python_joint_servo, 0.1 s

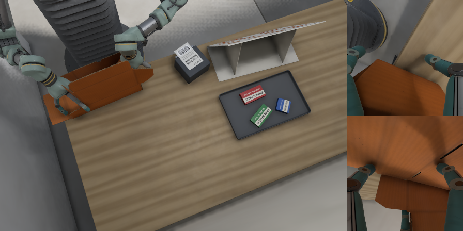R joints 24 22 -22 112 67 -105 -25, 536 -147 840, 49 31 -81, -11 95 30, 134, tips 0 -73 147, 66 37 146, -65 39 147. L joints 59 29 -73 102 105 -122 -11, 463 134 822, 1 4 -100, 50 86 4, 134, tips 0 52 146, 76 -44 140, -76 -39 140. Torso joints 381. Base. Camera 1011 74 1956, -24 12 -96, 37 93 2
right.servo_j([0.413, 0.385, -0.383, 1.950, 1.165, -1.837, -0.442])
right.gripper.move(0.134)
right.move_thumb(0.000, -0.073, 0.147)
right.move_index(0.066, 0.037, 0.146)
right.move_middle(-0.065, 0.039, 0.147)
left.servo_j([1.028, 0.510, -1.268, 1.784, 1.825, -2.124, -0.191])
left.gripper.move(0.134)
left.move_thumb(0.000, 0.052, 0.146)
left.move_index(0.076, -0.044, 0.140)
left.move_middle(-0.076, -0.039, 0.140)
torso.move(0.381)
base.move(0.000, 0.000, 0.000)

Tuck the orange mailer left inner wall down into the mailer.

right.servo_j([0.369, 0.368, -0.386, 1.930, 1.088, -1.764, -0.503])
right.gripper.move(0.141)
right.move_thumb(0.000, -0.074, 0.147)
right.move_index(0.081, 0.032, 0.143)
right.move_middle(-0.064, 0.039, 0.147)
left.servo_j([1.044, 0.496, -1.287, 1.777, 1.840, -2.137, -0.153])
left.gripper.move(0.130)
left.move_thumb(0.000, 0.053, 0.146)
left.move_index(0.069, -0.047, 0.141)
left.move_middle(-0.072, -0.035, 0.143)
